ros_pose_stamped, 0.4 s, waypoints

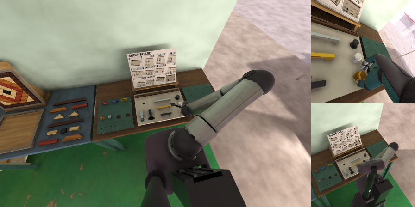R 362 -171 930, 0 0 -100, 82 -58 0, 35, tips 15 21 125, 23 71 126, 6 72 126, -10 40 66, -21 39 59. Base. Head -12 60. Camera 7 139 1752, 49 -10 -87, -20 -98 0
pose: {position: {x: 0.3615, y: -0.1706, z: 0.9299}, orientation: {x: -0.888, y: -0.461, z: -0.001, w: 0.001}}
gripper: {position: 0.0352}
thumb: {thumb_x: 0.0155, thumb_y: 0.0212, thumb_z: 0.1247}
index: {index_x: 0.0235, index_y: 0.0711, index_z: 0.1257}
middle: {middle_x: 0.0064, middle_y: 0.0717, middle_z: 0.1255}
ring: {ring_x: -0.0097, ring_y: 0.0402, ring_z: 0.0660}
little: {little_x: -0.0214, little_y: 0.0392, little_z: 0.0595}
base: {forward: 0.0000, left: 0.0000, turn_left: 0.000}
head: {pan: -0.201, tilt: 1.049}

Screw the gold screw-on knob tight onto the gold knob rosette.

pose: {position: {x: 0.3565, y: -0.1678, z: 0.9299}, orientation: {x: -0.551, y: -0.834, z: -0.002, w: 0.001}}
gripper: {position: 0.0333}
thumb: {thumb_x: 0.0151, thumb_y: 0.0228, thumb_z: 0.1242}
index: {index_x: 0.0235, index_y: 0.0710, index_z: 0.1257}
ring: {ring_x: -0.0098, ring_y: 0.0402, ring_z: 0.0658}
little: {little_x: -0.0208, little_y: 0.0386, little_z: 0.0597}
base: {forward: 0.0000, left: 0.0001, turn_left: 0.000}
